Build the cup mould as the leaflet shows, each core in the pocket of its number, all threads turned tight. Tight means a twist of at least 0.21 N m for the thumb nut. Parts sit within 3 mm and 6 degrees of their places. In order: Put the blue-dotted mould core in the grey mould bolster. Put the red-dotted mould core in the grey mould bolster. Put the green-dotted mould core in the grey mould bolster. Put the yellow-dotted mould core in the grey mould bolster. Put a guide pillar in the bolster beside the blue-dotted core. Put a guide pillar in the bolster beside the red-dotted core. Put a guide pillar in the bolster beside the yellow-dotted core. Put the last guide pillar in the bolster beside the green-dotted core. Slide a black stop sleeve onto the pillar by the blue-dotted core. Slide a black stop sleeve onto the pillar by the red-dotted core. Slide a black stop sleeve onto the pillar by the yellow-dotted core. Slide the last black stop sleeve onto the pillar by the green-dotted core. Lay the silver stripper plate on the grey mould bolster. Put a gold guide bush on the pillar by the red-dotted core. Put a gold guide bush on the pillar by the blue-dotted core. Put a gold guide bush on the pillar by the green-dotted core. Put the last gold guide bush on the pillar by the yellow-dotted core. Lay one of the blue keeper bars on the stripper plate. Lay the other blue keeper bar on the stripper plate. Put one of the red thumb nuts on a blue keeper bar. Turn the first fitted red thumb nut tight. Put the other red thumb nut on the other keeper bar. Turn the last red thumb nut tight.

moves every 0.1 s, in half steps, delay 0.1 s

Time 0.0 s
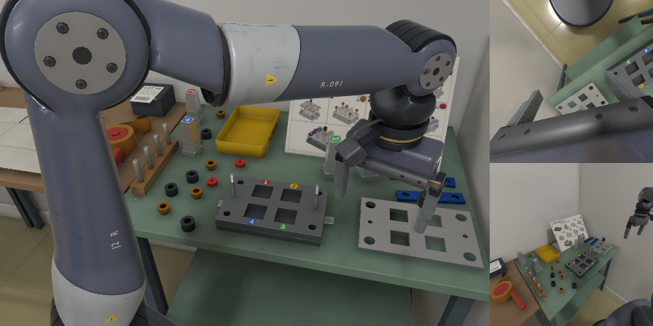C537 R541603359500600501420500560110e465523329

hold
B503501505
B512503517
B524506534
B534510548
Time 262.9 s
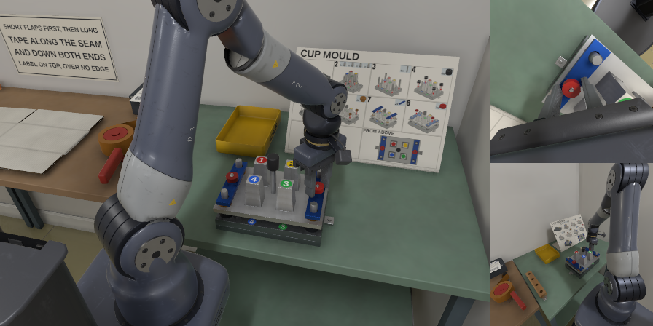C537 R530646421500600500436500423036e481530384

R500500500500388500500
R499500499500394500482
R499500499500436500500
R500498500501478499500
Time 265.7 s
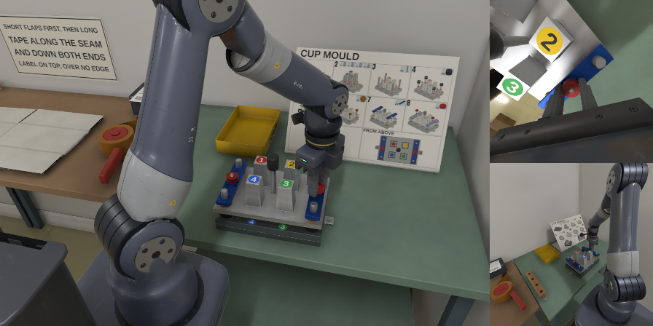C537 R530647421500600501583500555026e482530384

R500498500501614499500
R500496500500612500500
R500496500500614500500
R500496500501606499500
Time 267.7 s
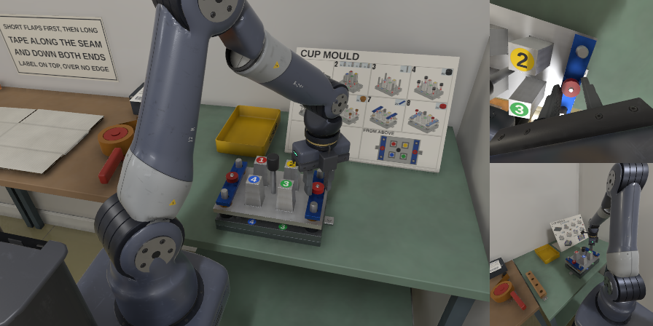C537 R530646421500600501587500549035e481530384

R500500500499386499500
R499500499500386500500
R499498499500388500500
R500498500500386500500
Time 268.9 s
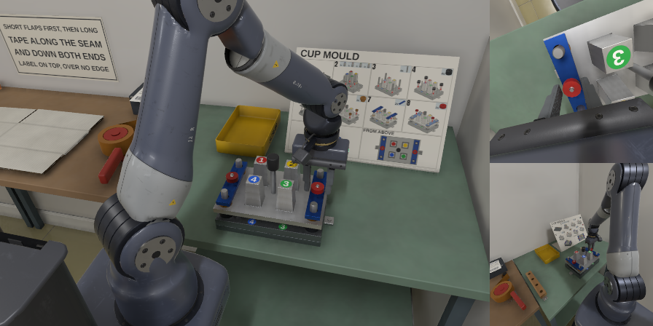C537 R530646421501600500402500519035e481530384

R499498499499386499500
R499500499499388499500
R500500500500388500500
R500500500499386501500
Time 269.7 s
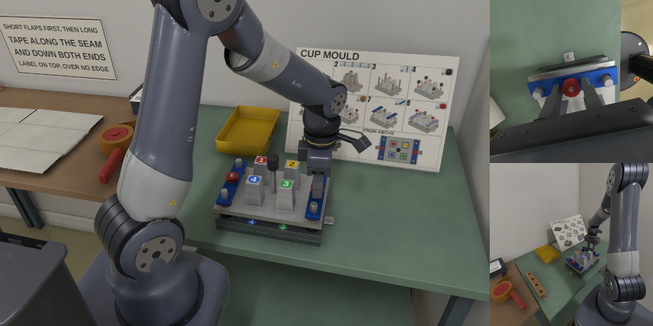C537 R530646421500600501501501400035e481530384

hold
hold
R499500499500526500500
R499500499500570500500
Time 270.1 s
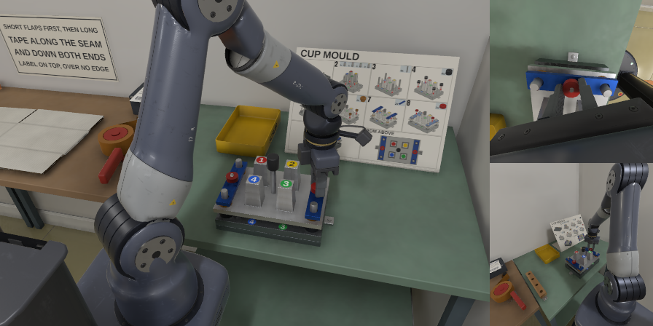C537 R531646421501600501510501401026e481530384

R499500499500602500500
R499500499500612500500
R500500500501614499500
R500500500501614499500
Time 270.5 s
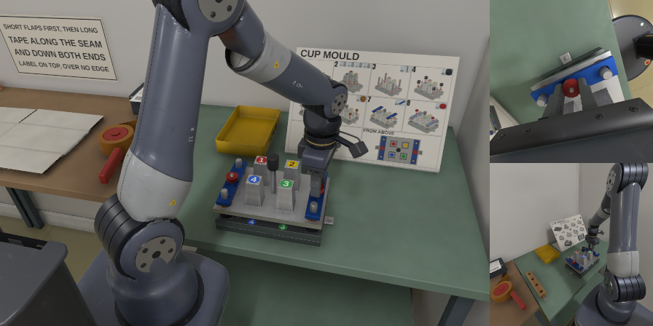C537 R530646421501600500440500420026e481530384

R500500500501612499500
R500500500501612499500
R500500500501614499500
R500500500501614499500
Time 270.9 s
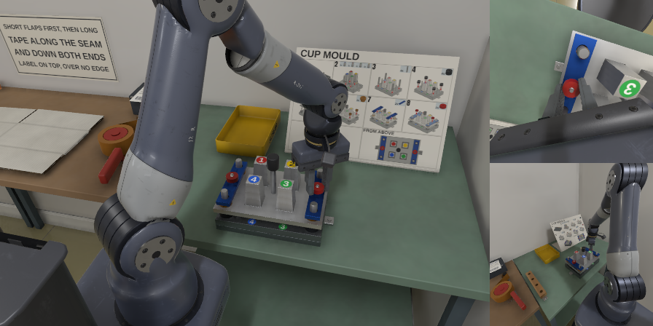C537 R530647421500600500400500492026e482530384

R500500500501612499500
R500500500501614499500
R501500501501612499500
R501500501501612499500
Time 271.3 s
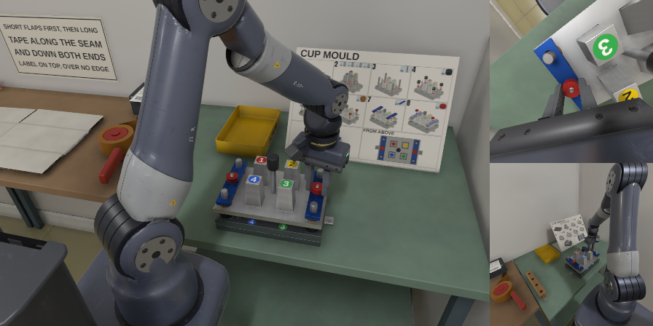C537 R530647421500600500421500561026e482530384

R501500501501614499500
R501500501500612497500
R503500500500612497500
R501498499500614497500
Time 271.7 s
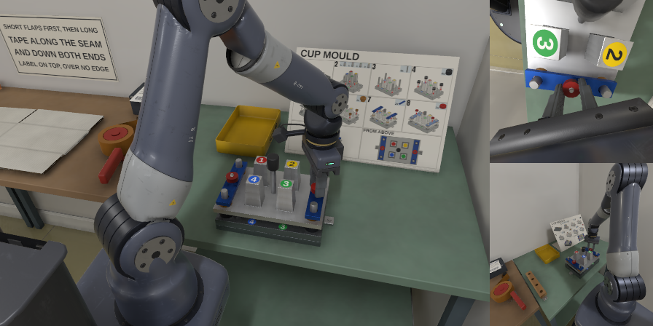C537 R530647421499600500492500600026e482530384

R501498499500614497500
R501498499500614497500
R501498499499614499500
R501498499499614499500
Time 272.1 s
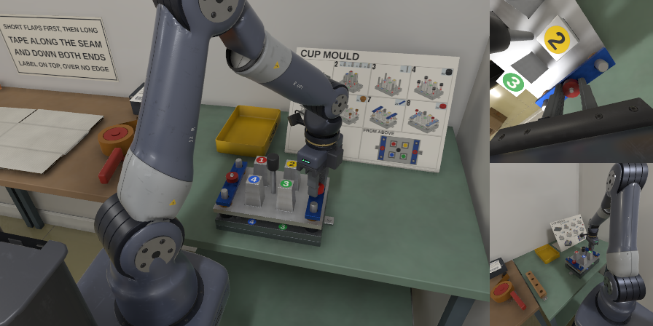C537 R530647421500600501577500564026e482530384

R501498499499614499500
R501498499500614500500
R501498499500614500500
R500498497500612500500
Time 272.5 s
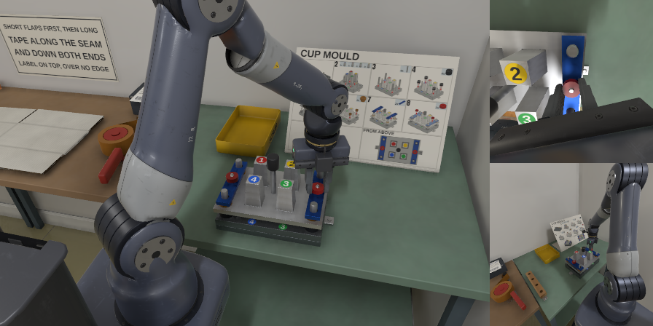C537 R530647421500600501599500484026e482530384

R500498497500588500500
R500498497500544500500
hold
hold
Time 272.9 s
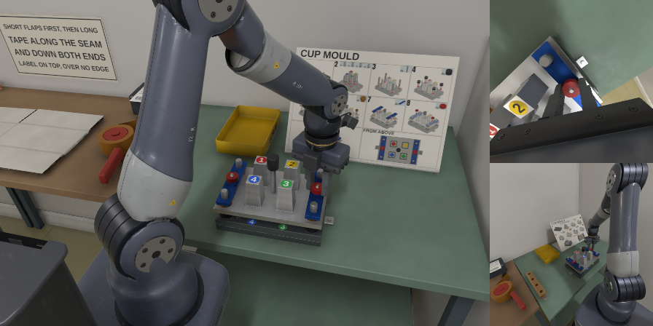C537 R530647421500600501578500438026e482530384

R499498499500498500510
R499498499500498500509
hold
R499500499500500500500
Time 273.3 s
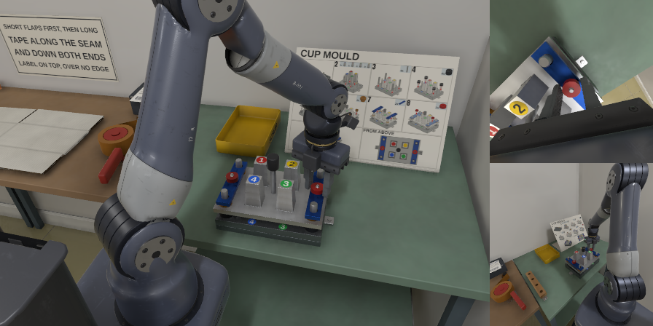C537 R530646421500600501579500438035e481530384

R499500499500492500500
R500500500500454500500
R500500500500412500500
R499500499500392500500
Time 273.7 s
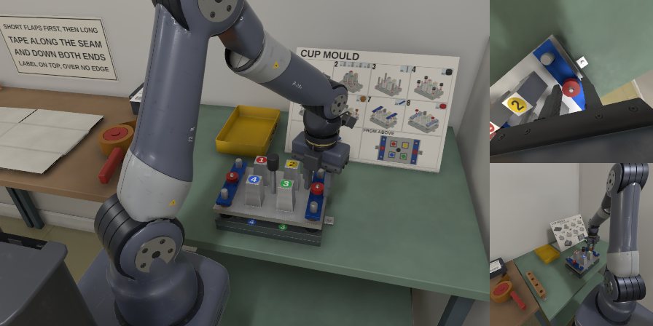C537 R530647421500600501591500458035e482530384

R499498499499386499500
R500498500499386499500
R500500500500388500500
R499500499499386501500
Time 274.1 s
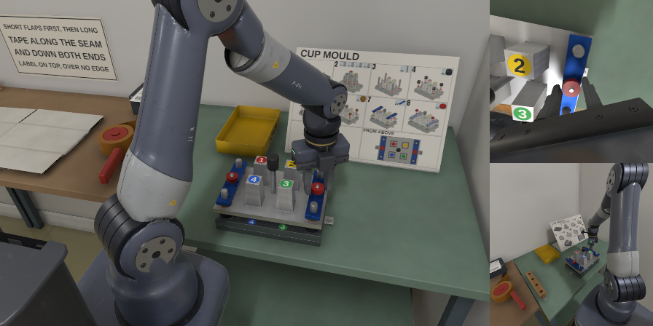C537 R530646421501600501592499540035e481530384

R500500497499388501500
R500500500500386500500
R500500500500386500500
R499498499500386500500
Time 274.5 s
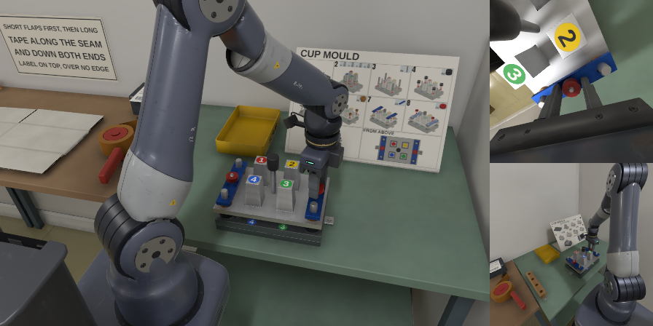C537 R530647421500600501531499595035e482530384

R500498500500386500500
R500498500500386500500
R500500500499388499500
R500500497499388499500
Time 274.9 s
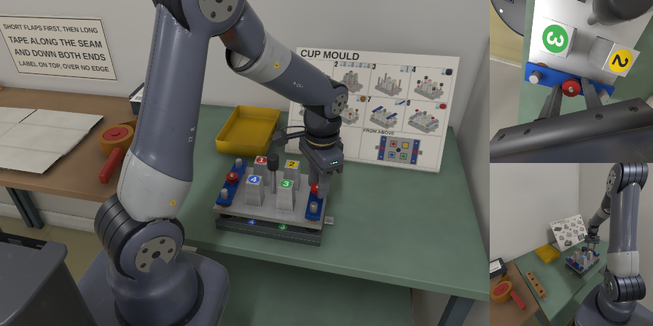C537 R530647421500600501458499591035e482530384

R499500499500386500500
R500500500500388500500
R500500500500388500500
R499498499499386499500
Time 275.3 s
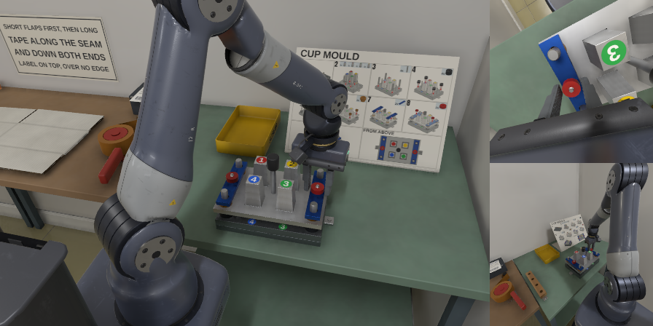C537 R530647421501600501402500519035e482530384

R499498499499388499500
R500500500499386501500
R501500499499386501500
R501500499500386500500
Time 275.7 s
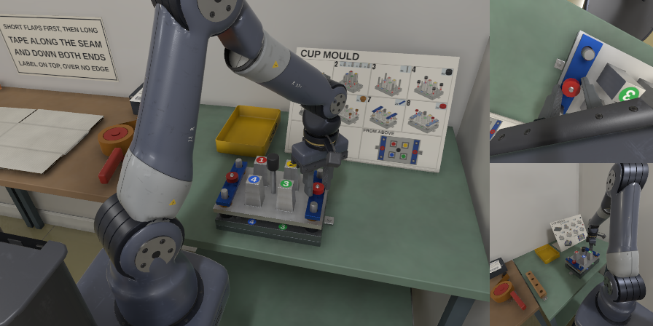C537 R530647421500600500420500439035e482530384

R499498499501386499500
R499498499500388500500
R500500500499396499482
R500502500499432499500
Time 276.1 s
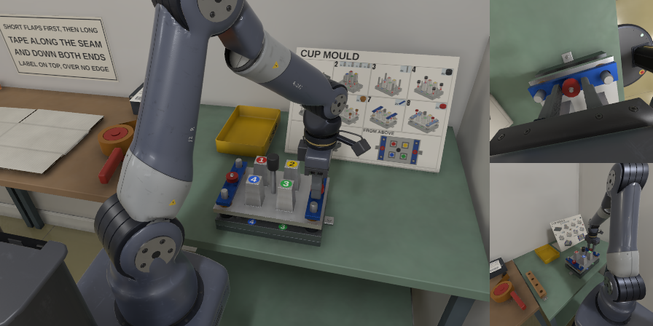C537 R530646421500600501492501400035e481530384

R499502499500484500500
R499500499501542501500
R499500499501590501500
R499500499500610500500
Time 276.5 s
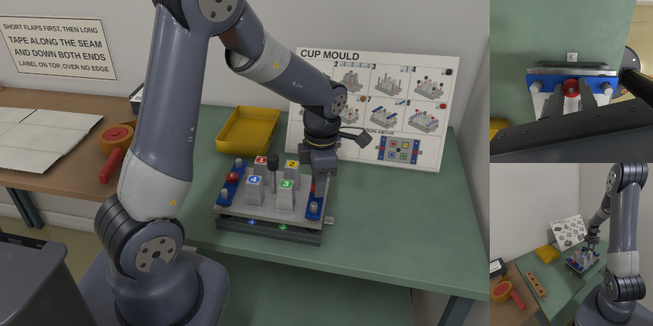C537 R531647421501600500488501401027e482530384

R499500499500612500500
R499500499503612500500
R500500500501614499500
R500500500501614499500
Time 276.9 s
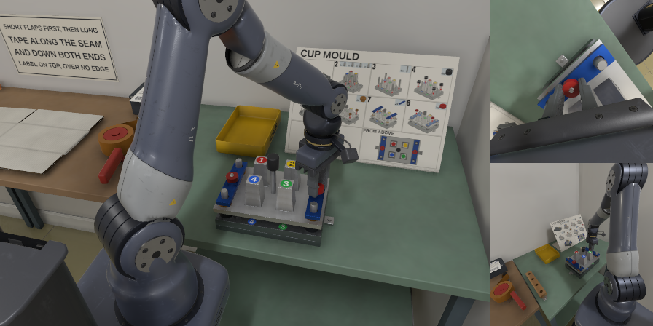C537 R530647421500600500418500443026e482530384

R500500500501612499500
R500500500501614499500
R500500500501614499500
R500500500501614499500
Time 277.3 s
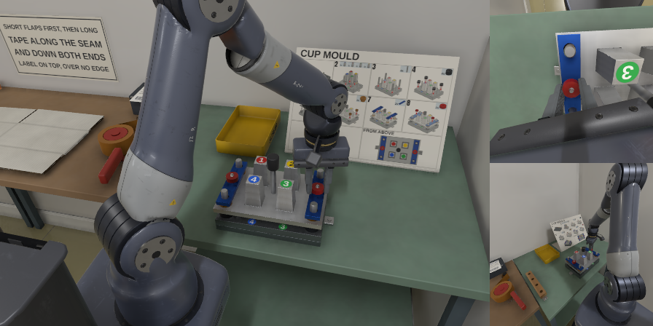C537 R530647421500600500401500513026e482530384

R500500500501612499500
R500500500501612499500
R500500500501614499500
R500500500501614499500
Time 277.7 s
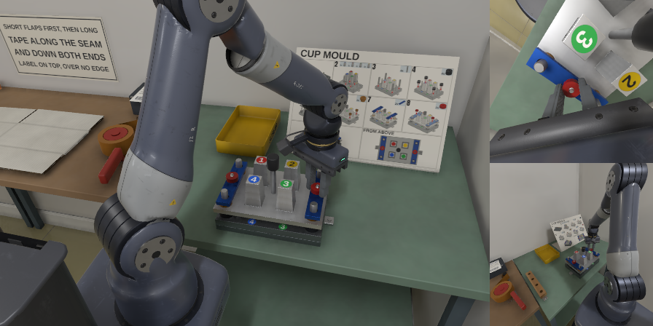C537 R530647421500600500453500588026e482530385

R501500499501612499500
R501500499501614499500
R501500499501614499500
R501498499501614499500
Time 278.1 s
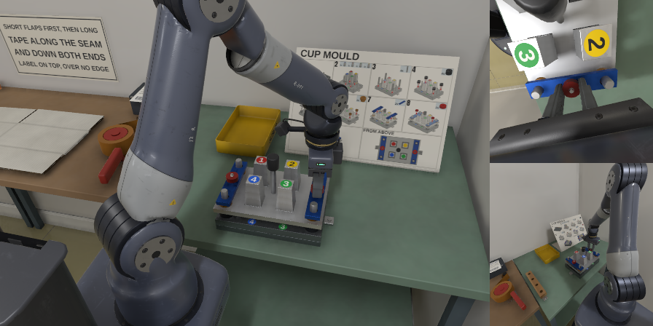C537 R530647421499600500535500594026e482530385

R501498499501614499500
R501498499501612499500
R501498499501612499500
R501498499500614497500
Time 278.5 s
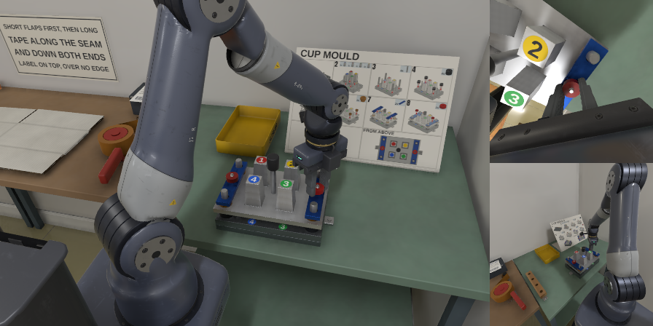C537 R530647421499600501593500536026e482530384

R500498497500612497500
R500498497500614497500
R500498497499606499500
R500498497500568500500
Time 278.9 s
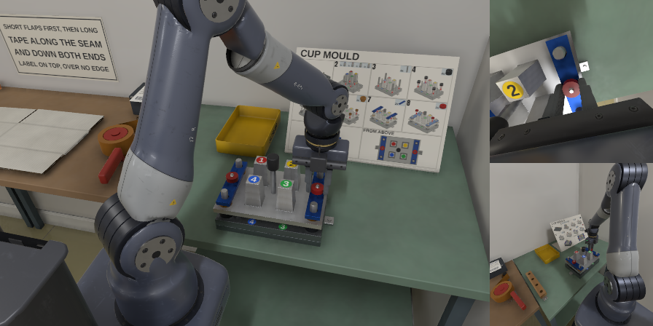C537 R530647421500600501589501455026e482530384

hold
hold
hold
R499498499499500499510
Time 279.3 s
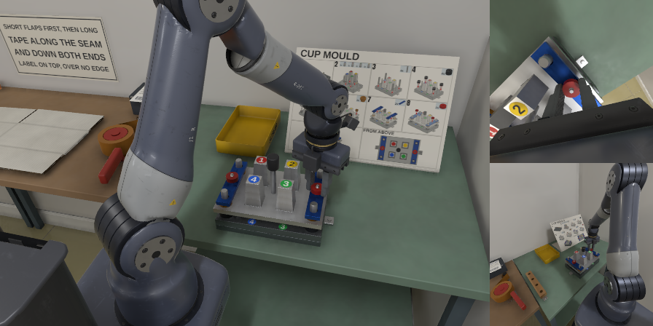C537 R530647421500600501579501438026e482530384

R499498499499500499509
hold
hold
R500500500500476500500
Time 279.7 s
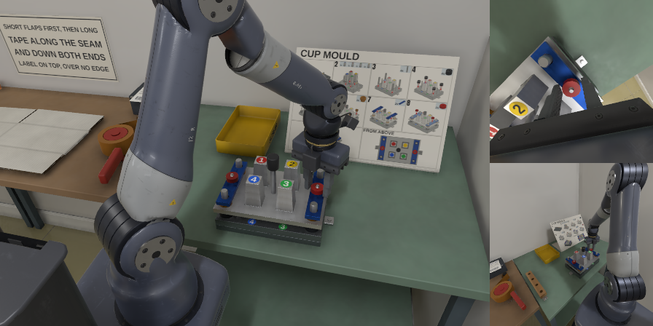C537 R530647421501600501578500438035e482530384

R500500500500434500500
R500500500500404500500
R499500499500396500500
R499500499500396500500
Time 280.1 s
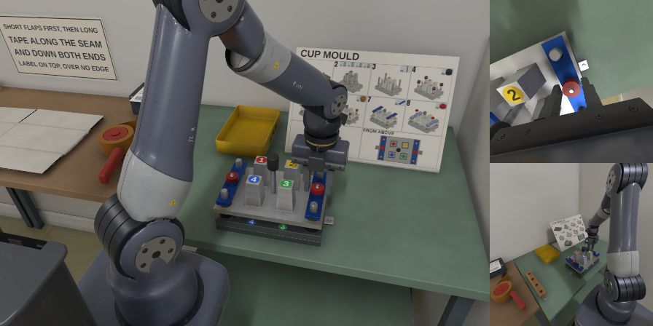C537 R530647421501600501599500485035e482530384

R499498499500396500500
R501498499500396500500
R501500499500396500500
R499500499499396501500
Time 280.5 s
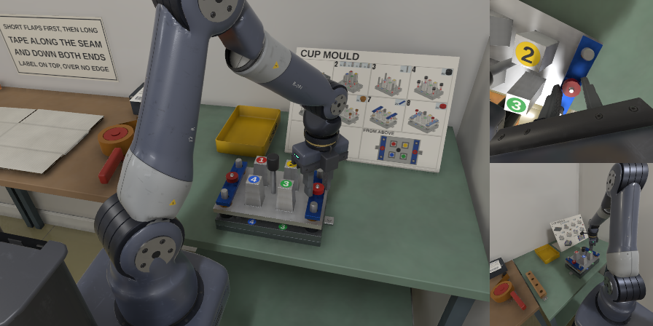C537 R530647421500600501586499551035e482530384

R499500499499394499500
R500498500499394499500
R500498500500396500500
R500500500500420500500
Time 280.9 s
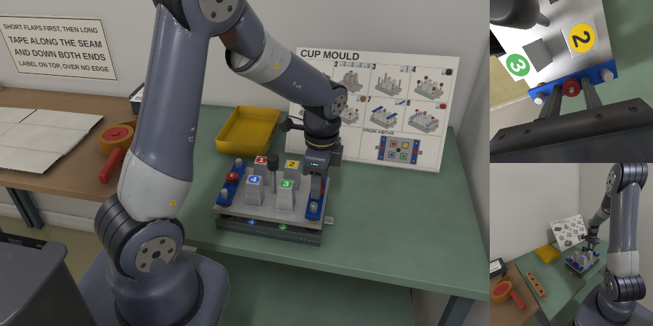C537 R530647421500600500515500599035e482530384

R499500499500460500500
hold
hold
R500500500500500500482
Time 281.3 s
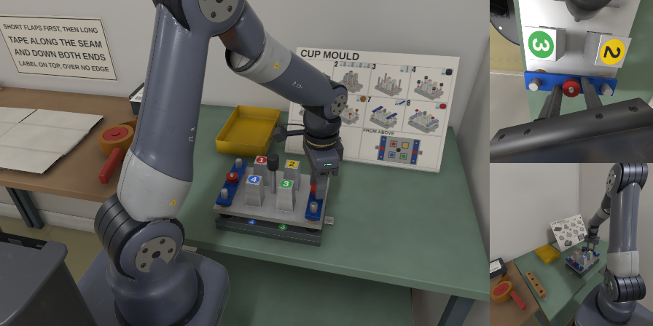C537 R530647421500600501488499599035e482530384

hold
hold
hold
R500500500500520500500
